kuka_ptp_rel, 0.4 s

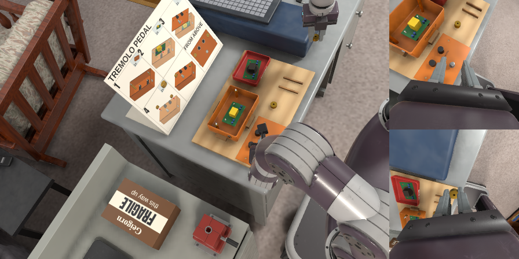R joints 34 11 30 97 0 42 -150, 370 -393 904, 1 0 -100, -90 -44 0, 20. L joints -15 9 51 110 114 38 12, 362 -23 835, 22 -65 -73, -95 -31 -1, 38. Torso joints 631. Base. Camera 186 362 1827, 37 -29 -88, -86 -48 -19

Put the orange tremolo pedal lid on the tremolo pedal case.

R: PTP_REL {A1 0.01, A2 -0.06, A3 0.01, A4 0.06, A5 0.01, A6 -0.02, A7 -0.02}
R: GRIP(0.0)
L: PTP_REL {A1 0.07, A2 0.35, A3 0.77, A4 -0.55, A5 0.85, A6 0.33, A7 -0.94}
